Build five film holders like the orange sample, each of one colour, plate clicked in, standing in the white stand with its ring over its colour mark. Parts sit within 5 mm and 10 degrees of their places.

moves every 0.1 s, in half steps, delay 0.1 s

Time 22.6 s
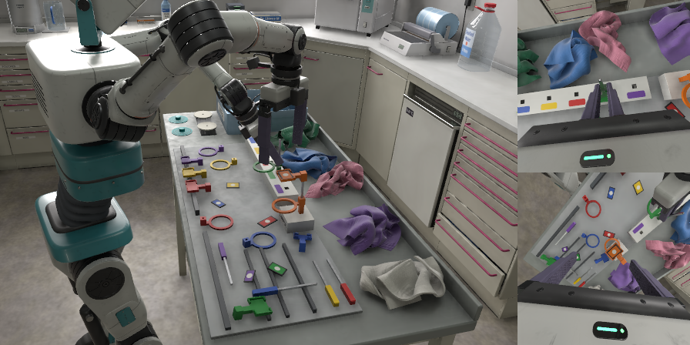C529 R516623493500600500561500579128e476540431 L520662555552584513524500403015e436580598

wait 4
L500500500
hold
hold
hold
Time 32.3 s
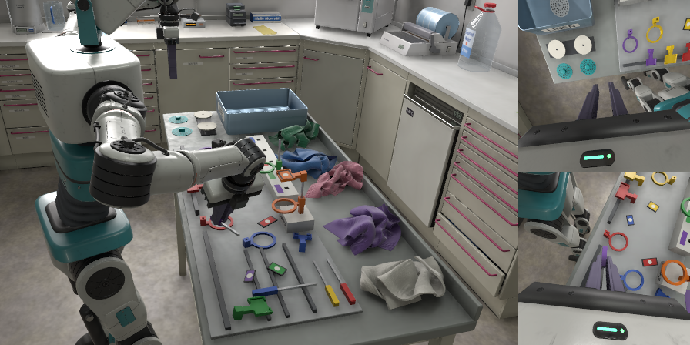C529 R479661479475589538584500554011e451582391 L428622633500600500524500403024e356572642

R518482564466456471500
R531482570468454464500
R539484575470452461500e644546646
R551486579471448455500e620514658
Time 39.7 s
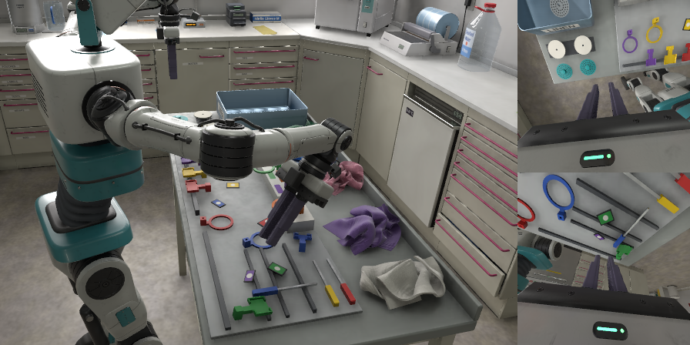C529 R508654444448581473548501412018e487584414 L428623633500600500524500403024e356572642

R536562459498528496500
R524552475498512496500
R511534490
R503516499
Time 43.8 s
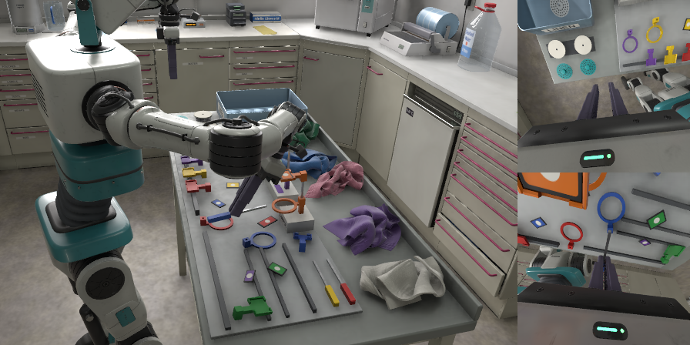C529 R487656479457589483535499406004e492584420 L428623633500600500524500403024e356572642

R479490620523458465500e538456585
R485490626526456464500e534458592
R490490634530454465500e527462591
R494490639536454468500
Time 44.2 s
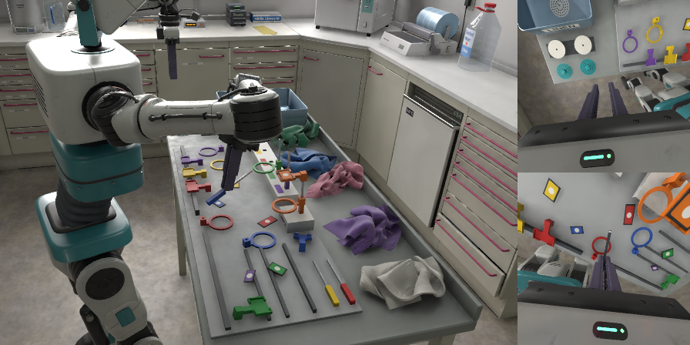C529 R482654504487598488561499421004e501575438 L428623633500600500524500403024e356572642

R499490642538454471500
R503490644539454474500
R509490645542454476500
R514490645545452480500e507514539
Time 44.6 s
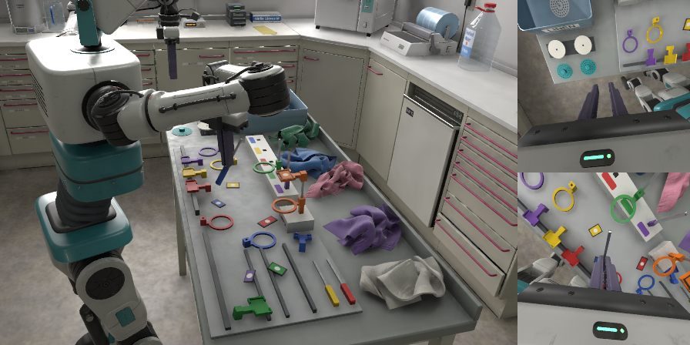C529 R481652534509599514584500446004e504571456 L428623633500600500524500403024e356572642

R517490643545452483500e508522526
R522492643548454486500e509538520
R526492641548454489500e512550512
R529494636548454494500e511558513
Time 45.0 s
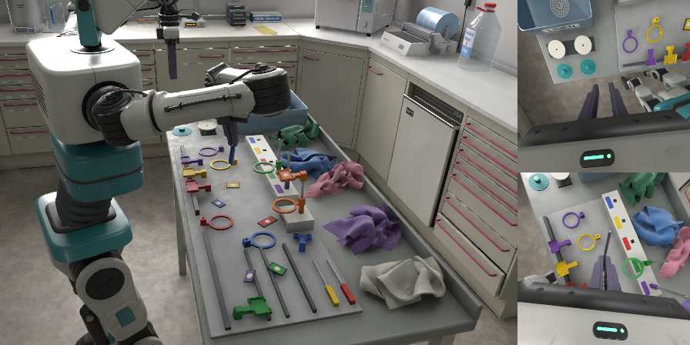C529 R484650564510587548598501478004e506575464 L428623633500600500524500403024e356572642

R529496620543458498500e508554518
R532498603538464499500
R535498598534470502500
R545504604528474503500e495598551
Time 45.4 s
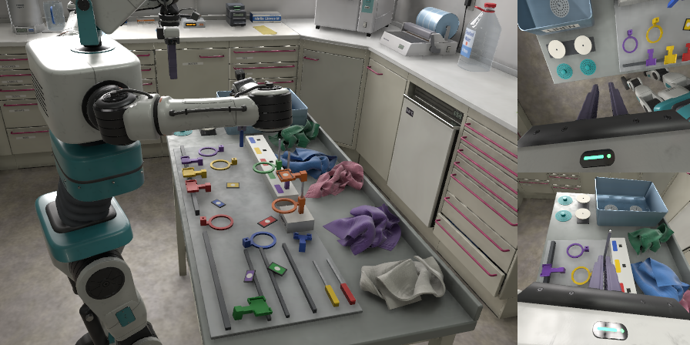C529 R490648590493568573600501509004e507586468 L428623633500600500524500403024e356572642

R553510606524480503500e485612568
R556524594515490502500e476586579
R549528574507498500500
R530524543
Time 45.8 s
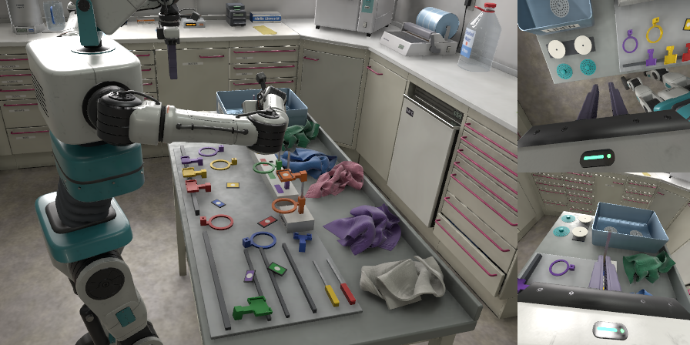C529 R500650611479556580597501525004e504605482 L429623633500600500524500403024e356572642

R515518518
R506510506
hold
R500502500
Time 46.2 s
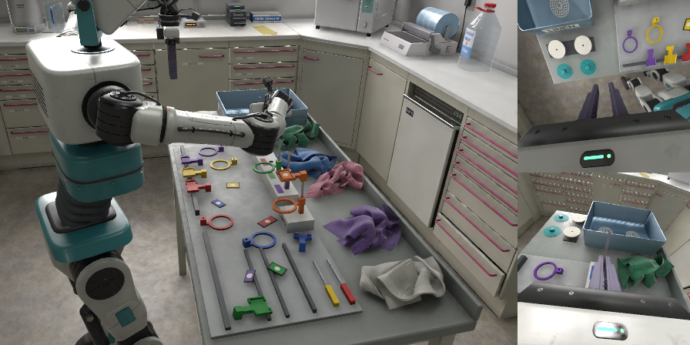C529 R504654617480555581597500524004e502609489 L428622633500600500524500403024e356572642

hold
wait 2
R500504500
R502508501
R502510501
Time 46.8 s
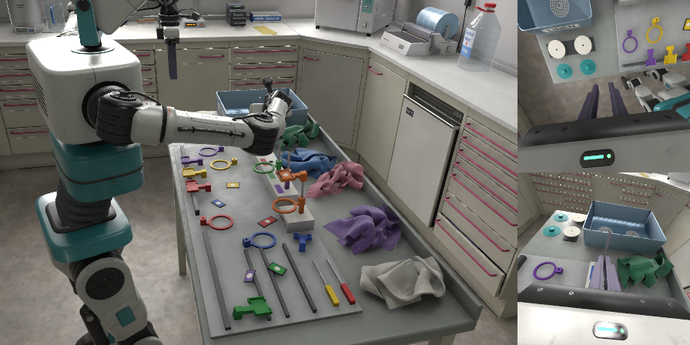C529 R504654617480555581597500524004e502609489 L428623633500600500524500403024e356572642

R500512500
R498512499
R500510500
R500510500
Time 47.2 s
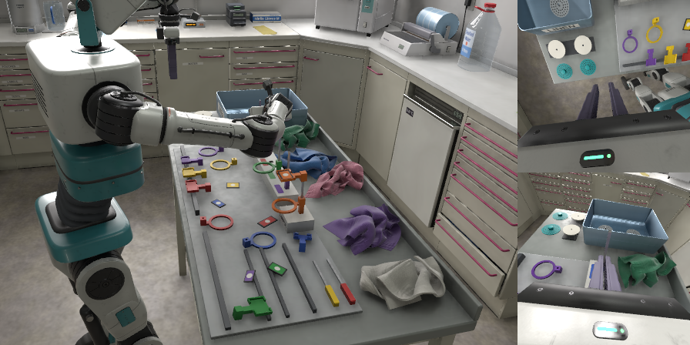C529 R504657617480555581597500524004e501611489 L428623633500600500524500403024e356572642

R500510500
R500512500
R499512502
R499510502
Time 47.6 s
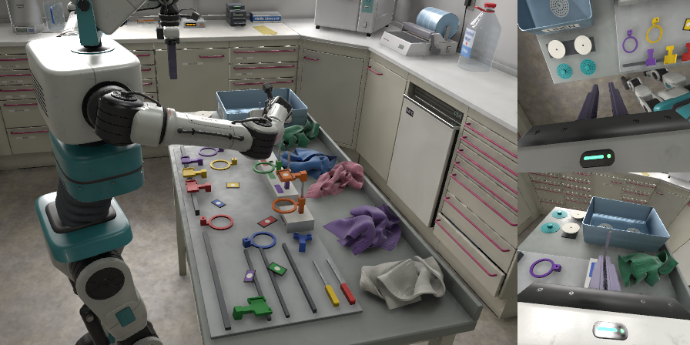C529 R504659617480555581597500524004e501612489 L428623633500600500524500403024e356572642

R500510500
R500512500
R500512500
R500510500
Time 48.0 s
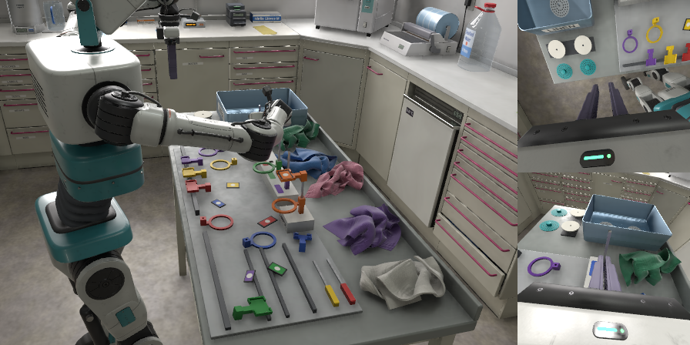C529 R504662617480555581597500524004e500614490 L428623633500600500524500403024e356572642

R500510500500500500510
R500508500
hold
hold
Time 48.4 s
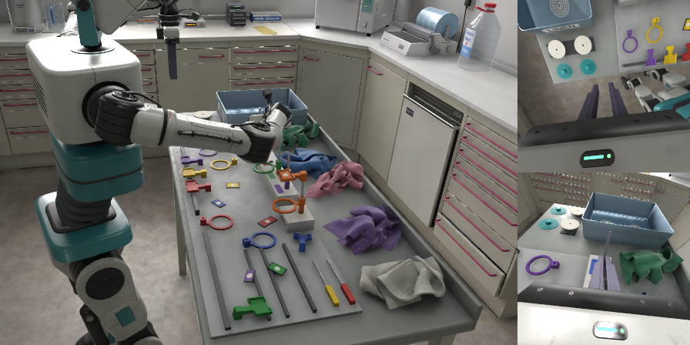C529 R504664617480555581597500524007e500615490 L428623633500600500524500403024e356572642

hold
hold
hold
R501494491
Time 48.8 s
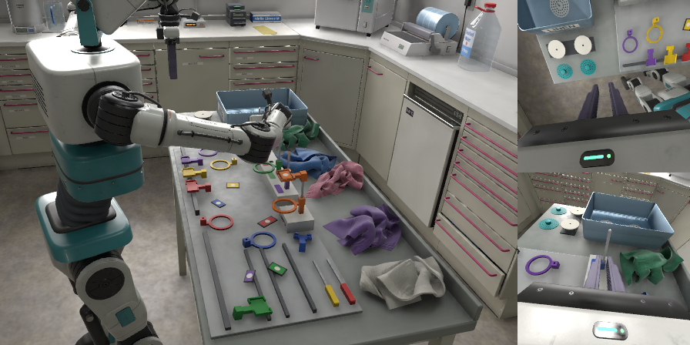C529 R504664617480555581597500524014e500615490 L428623633500600500524500403024e356572642

R504486481
R508476463498500499500
R504468451494498499500
R478466454477498496500
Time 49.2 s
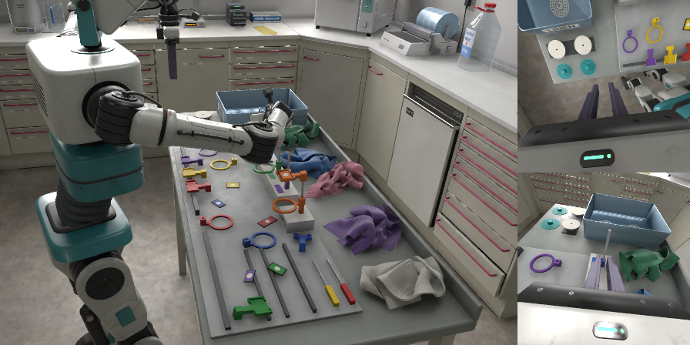C529 R505661613480555581597500524014e502613485 L428623633500600500524500403024e356572642

R449476465457496491515
R427492482445496486500
R419506496439498485500
R414518507442498484500
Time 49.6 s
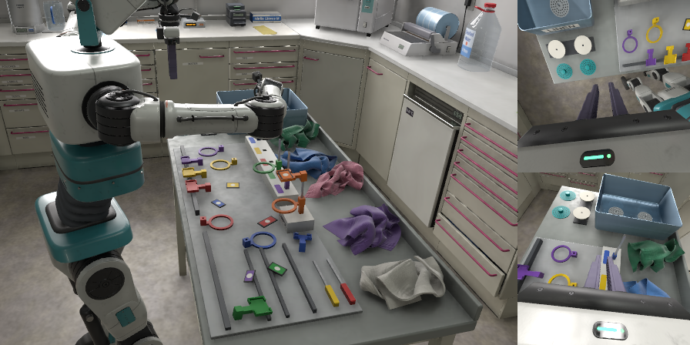C529 R496656605483576563597500526014e504595488 L428622633500600500524500403024e356572642

R412524515452498487500
R416538520472498493500
R428546523490500497500
R454540515
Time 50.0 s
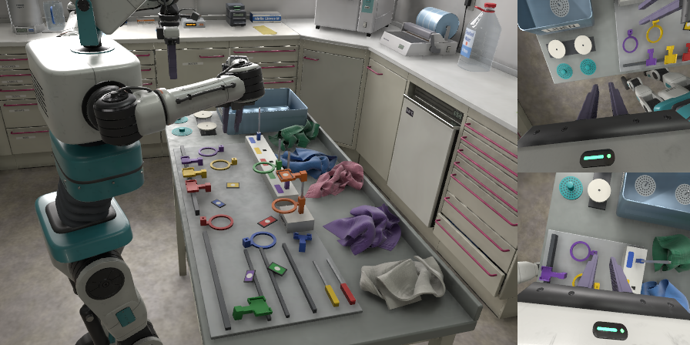C529 R477661608490594533596500527029e492586511 L428623633500600500524500403024e356572642

R482526508
R496514502
R500506500
hold
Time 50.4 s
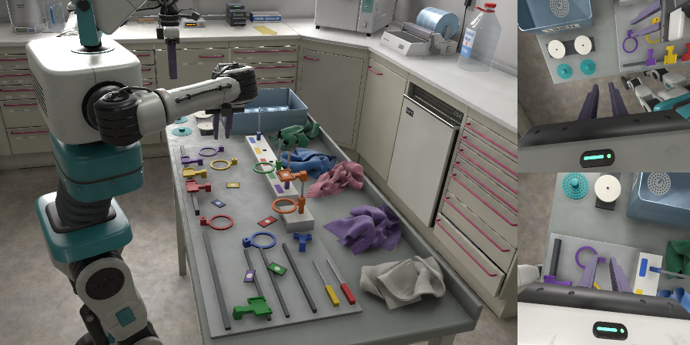C529 R471668610491594533596500527029e489589515 L428623633500600500524500403024e356572642

R500500500
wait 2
R500516500
R497532501500498500500
R497540501
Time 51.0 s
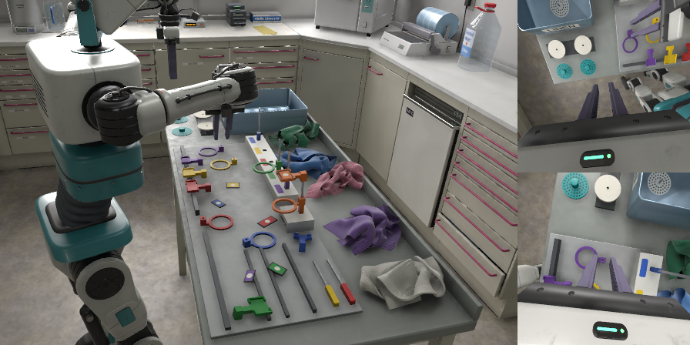C529 R471669610491594533596500527029e489589515 L428623633500600500524500403024e356572642

R500540500
R500530500
R500520500
R502510501
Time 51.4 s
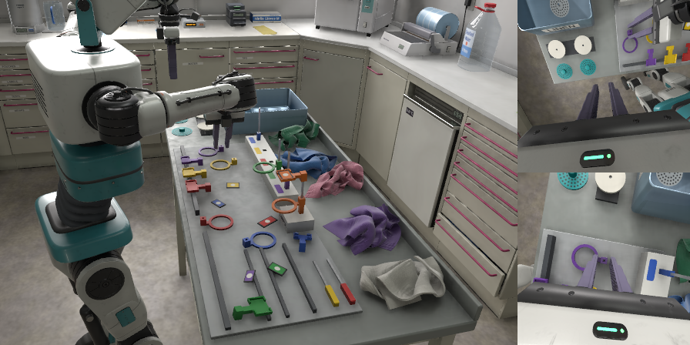C529 R471677610490594533596500528029e489594516 L428623633500600500524500403024e356572642

R500504500
hold
R500500500
hold
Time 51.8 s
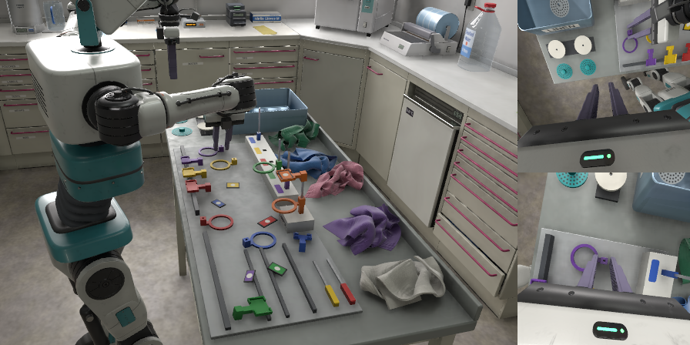C529 R471679610490594533596500528029e489595516 L428623633500600500524500403024e356572642

R500500500500500500471
hold
hold
hold
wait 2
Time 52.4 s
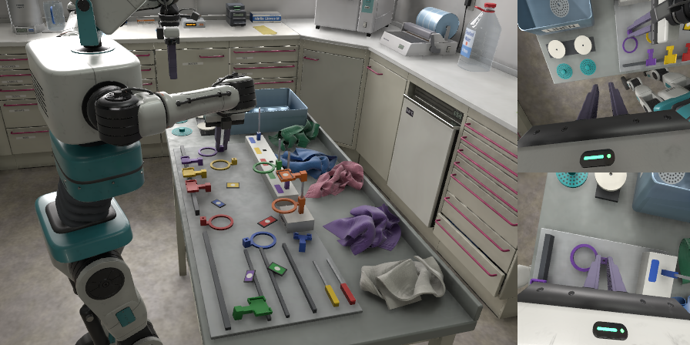C529 R471679610490594533596500528015e489595516 L428623633500600500524500403024e356572642

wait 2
R500490500
R499476497
R500450488
R499430474
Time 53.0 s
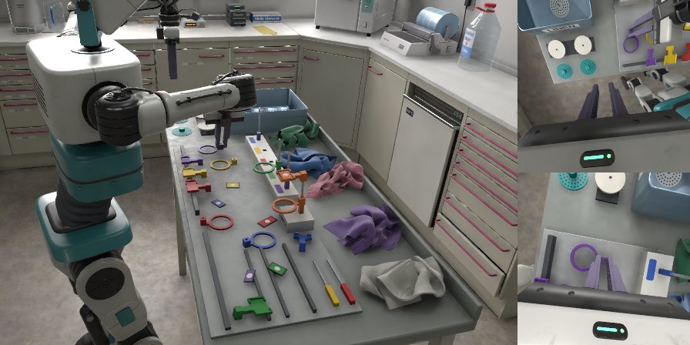C529 R470675609490594533596500528015e489593516 L428623633500600500524500403024e356572642

R503422444
R505424417e541436427
R514430402499502502500e542440411
R523436395e537448399
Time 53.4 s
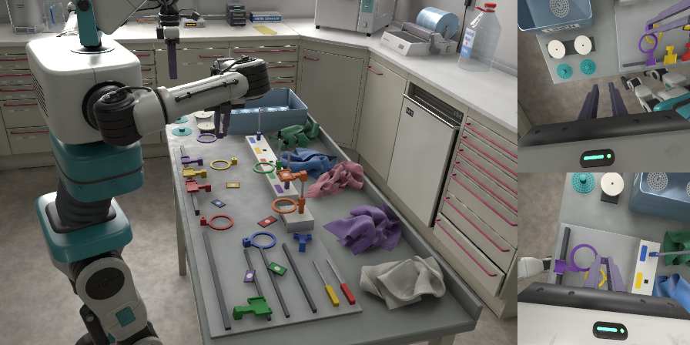C529 R472658596491594534596499528015e496581505 L428623633500600500524500403024e356572642

R533442394
R542448395
R551452398497502501500
R561454401
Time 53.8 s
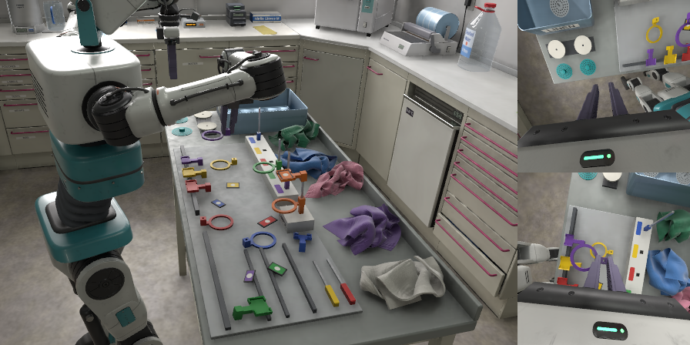C529 R480646573491594534596500527015e503572481 L428623633500600500524500403024e356572642

R568458405
R578464409
R586468414e492504412
R592474420499502502500e488504426
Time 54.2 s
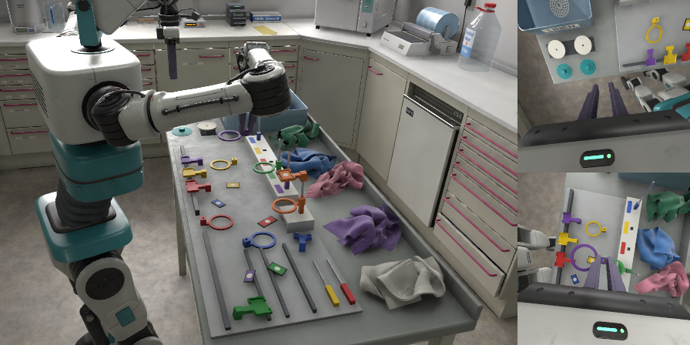C529 R495637553491594534597500526015e505572458 L428623633500600500524500403024e356572642

R599482428
R602492435
R591506449
R573520464
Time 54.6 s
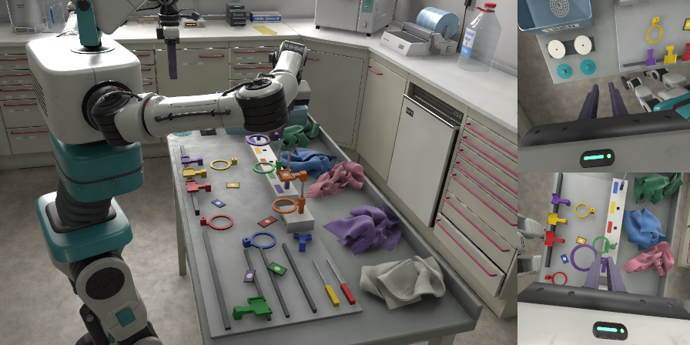C529 R517634538490594534597501525015e502575444 L428623633500600500524500403024e356572642

R543520482
R517516494
R504508500
hold
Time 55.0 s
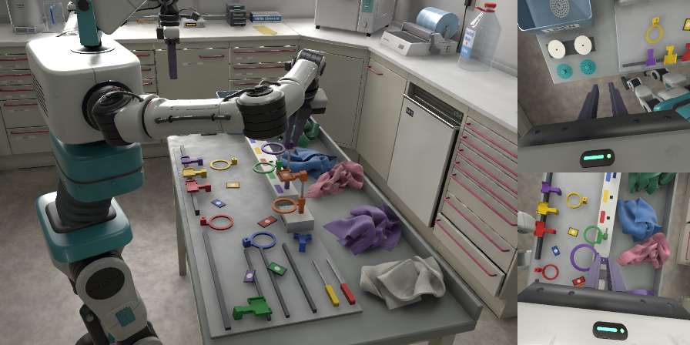C529 R525637535491594533597501525015e503577443 L428623633500600500524500403024e356572642

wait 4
R500502500
R500504500
R500508500
R500510500498502499500
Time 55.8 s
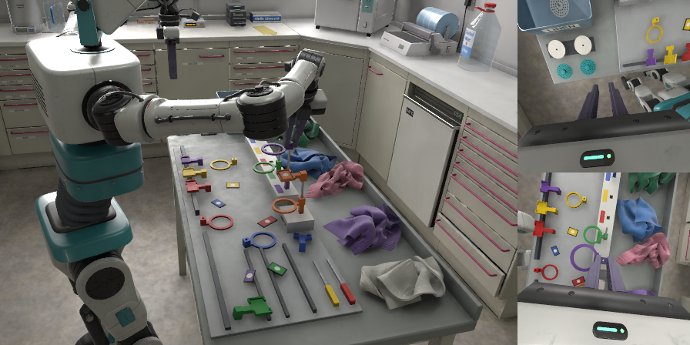C529 R525638535491594533597500525015e503578443 L428623633500600500524500403024e356572642

R500510500
R500510500500500500500
R500510500
R500508500
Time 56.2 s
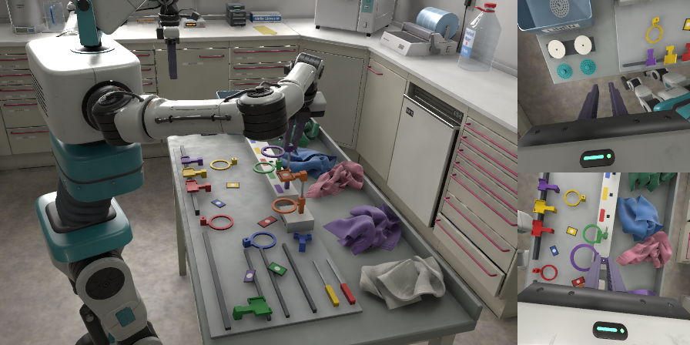C529 R524640535492594533597500524015e503578443 L428623633500600500524500403024e356572642

R500508500
hold
hold
hold
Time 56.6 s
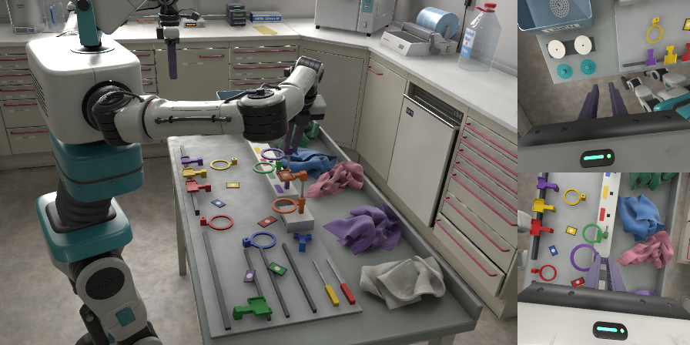C529 R525642535491594533597500524015e503579443 L428623633500600500524500403024e356572642

R500518500501500498500
R500540500
R500560500502500497500
R500570500500500496500e500516496
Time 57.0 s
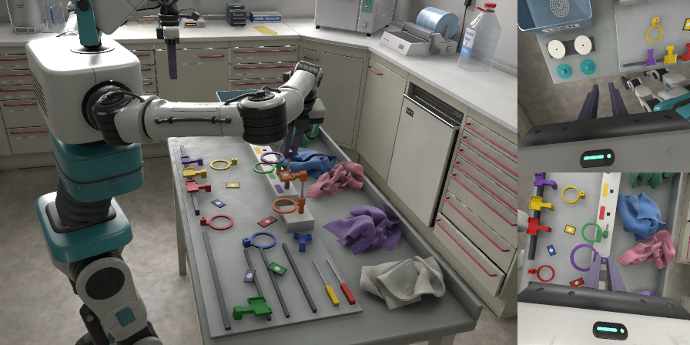C529 R524646535492594533597499524015e503581442 L428623633500600500524500403024e356572642

R498570499500500496500
R497558501
R500540500501500498500
R500522500501500498510
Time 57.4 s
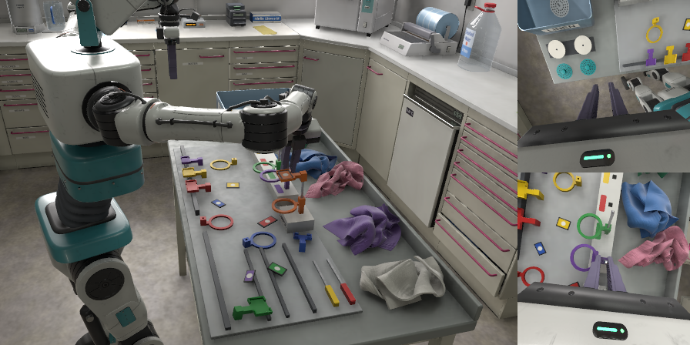C529 R524661535495594534597497525015e504586442 L428623633500600500524500403024e356573642

R500510500
hold
hold
R500500500
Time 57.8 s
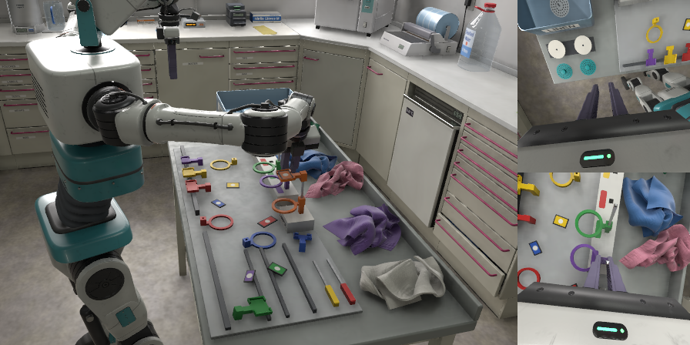C529 R524663535495594534597496525015e504586442 L428623633500600500524500403024e356573642

hold
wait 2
R500490496
R501476491
R500454484
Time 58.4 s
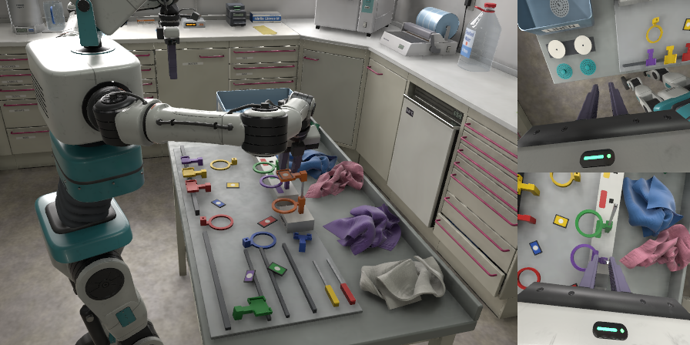C529 R524662535495594534597496525025e503585441 L428623633500600500524500403024e356573642

R504436474
R510414455494500499500
R515402436485500498500
R521404417473500495500e487454487
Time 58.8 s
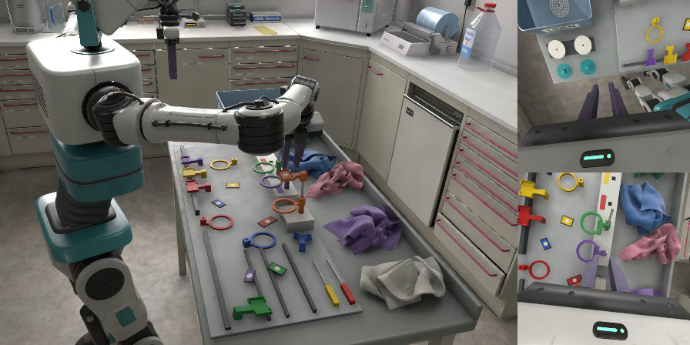C529 R525649529496594533597496525025e501582436 L428623633500600500524500403024e356573642

R527414404465500493500e489452498
R532428391460502493500e489458498
R534442381458502492500e489468496
R536460373458500492500e488480488
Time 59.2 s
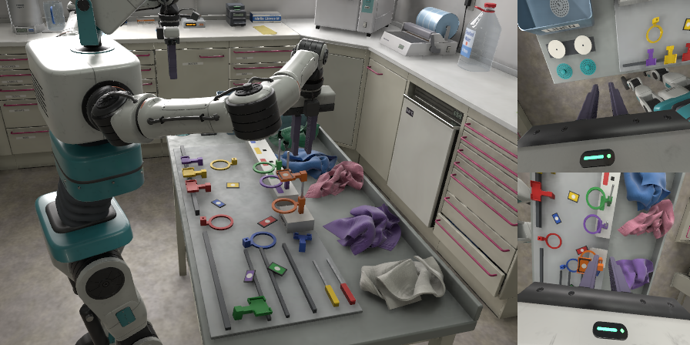C529 R531630509501599511597496525025e498573434 L428623633500600500524500403024e356572642

R539478367458500492500e489490484
R542500367458502492500e489500479
R541520368458502492500e490508478
R538542374458500492500
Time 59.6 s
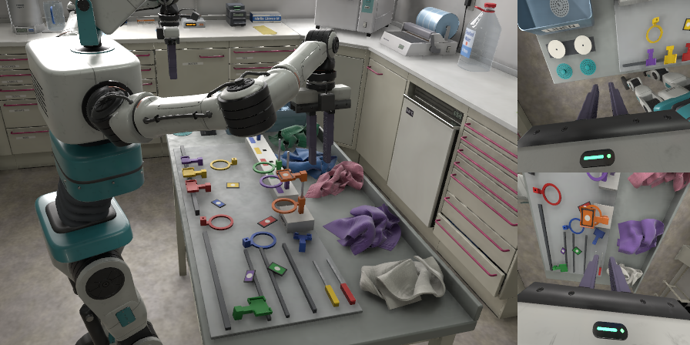C529 R539625481508598482597497525025e496571430 L428623633500600500524500403024e356572642

R536560382458500492500
R532576391458500492500
R530584404458500492500
R526592418461500491500
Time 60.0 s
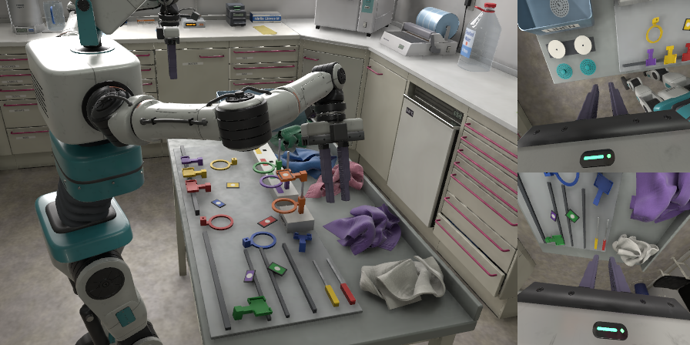C529 R547637455513588454597499525025e494576426 L428622633500600500524500403024e356572642

R522598432466500491500
R516598449475500495500
R512592465486500496500
R506568482
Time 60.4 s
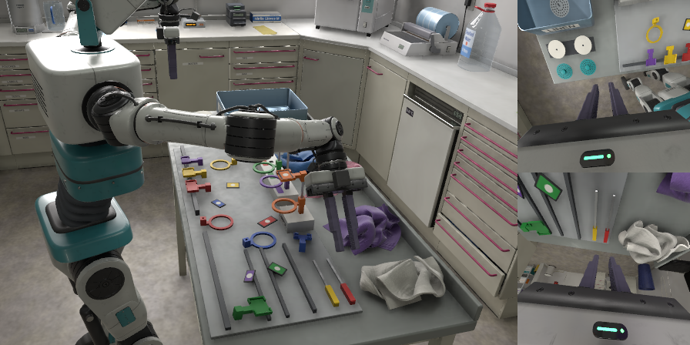C529 R552660439517572433597500525025e498585430 L428623633500600500524500403024e356572642

R502542492
R501520498500500500500
R500508500
R499502502
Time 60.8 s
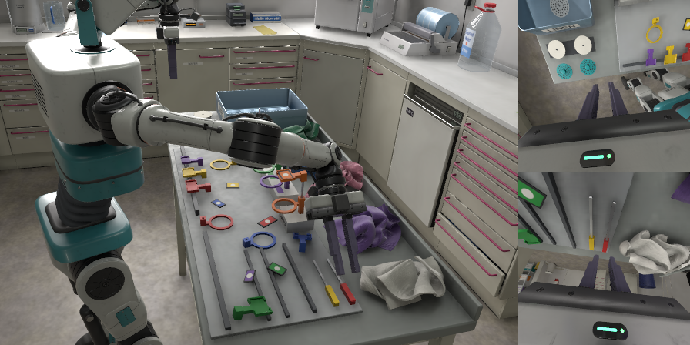C529 R553668437517571431597500525025e499587431 L428622633500600500524500403024e356572642

hold
hold
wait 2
R500516500
R500532500500498500500
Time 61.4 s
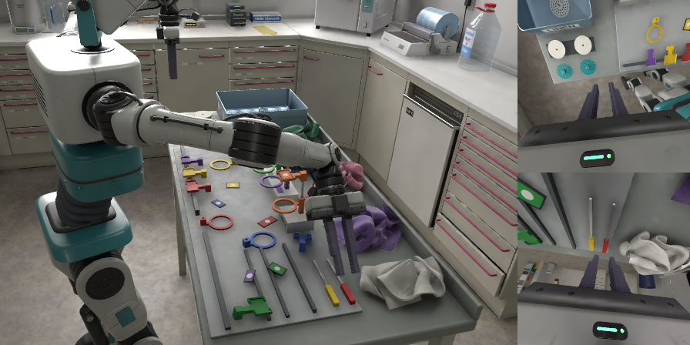C529 R553668438517571431597500525025e499587431 L428623633500600500524500403024e356572642

R500540500
R500538500
R500528500
R502518501
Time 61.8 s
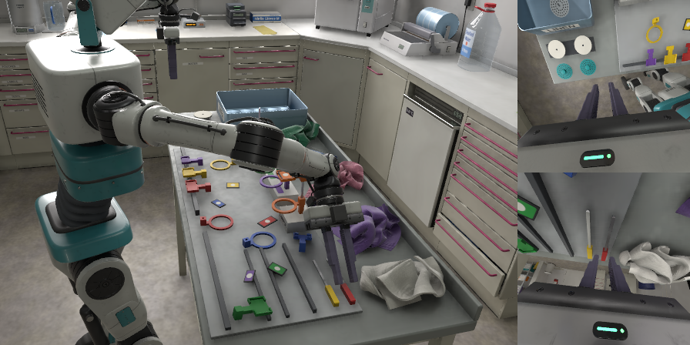C529 R553676438518571431597500526025e500590433 L428623633500600500524500403024e356572642

R502510501
R500506500
hold
hold
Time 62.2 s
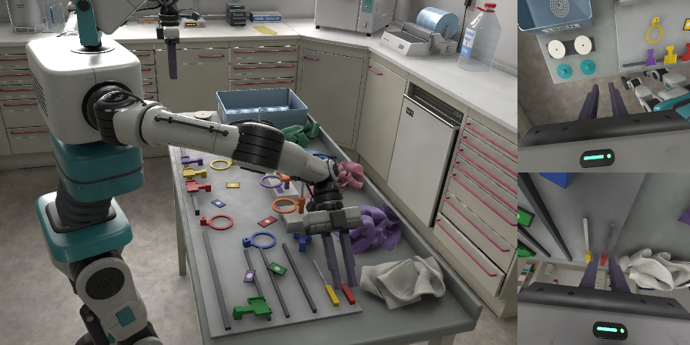C529 R553679438518571432597500526025e501591434 L428623633500600500524500403024e356572642

R500500500500500500475
hold
hold
hold
hold
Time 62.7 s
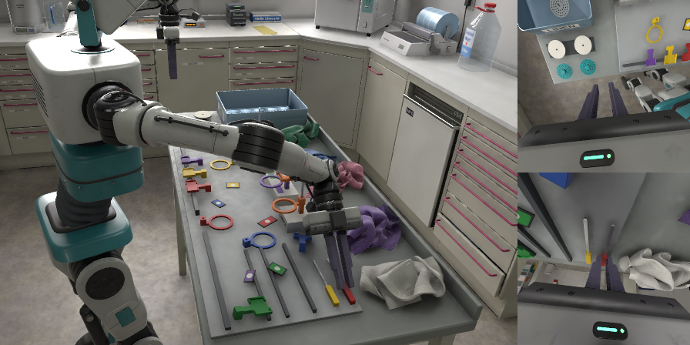C529 R553679438518571432597500526011e501591434 L428623633500600500524500403024e356572642

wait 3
R500488500
R500472500
R501440505502504501500
R502412515506508501500
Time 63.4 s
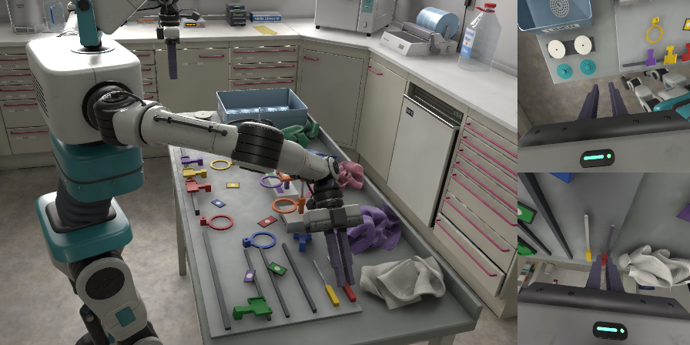C529 R553676438518571432597500526011e500590433 L428623633500600500524500403024e356572642

R504398533517518503500
R504398549526528504500
R503402562535536504500
R501406573543542502500
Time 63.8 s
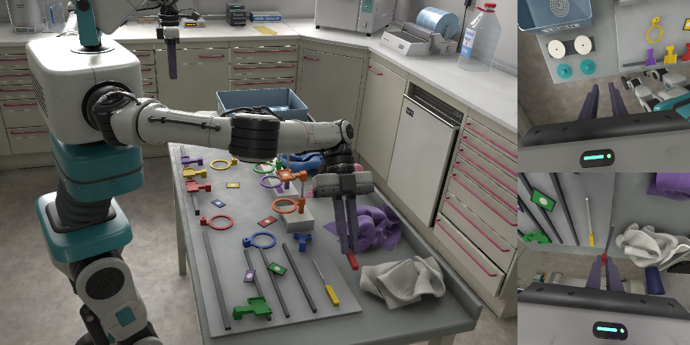C529 R554655444508579439599499513011e499583431 L428623633500600500524500403024e356572642

R500408582546548497500
R501412592548550494500
R501416600547548488500
R499420607545548483500
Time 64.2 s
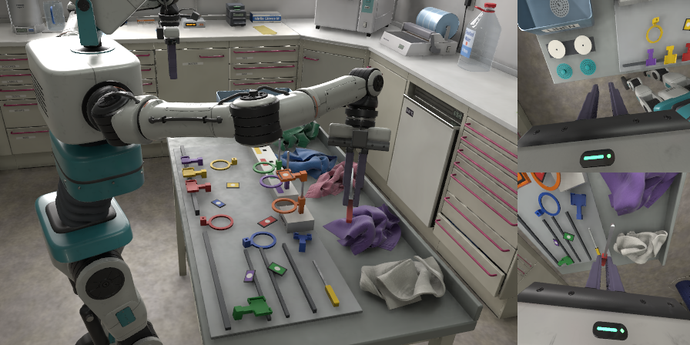C529 R554633465493596474596500474011e500575436 L428623633500600500524500403024e356572642

R498428613546550478500
R496434616545550475500e486484480
R491444620541550471500
R487454623537550469500
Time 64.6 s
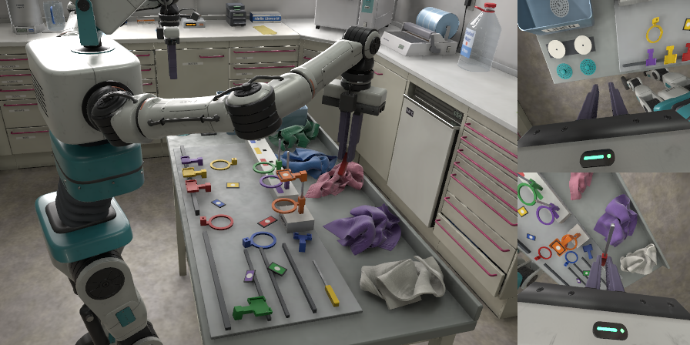C529 R553619486504600504583499444011e498573434 L428623633500600500524500403024e356572642

R484468621535548465500
R481478619531548463500
R476490611527546463500
R473500605523542462500e513480540
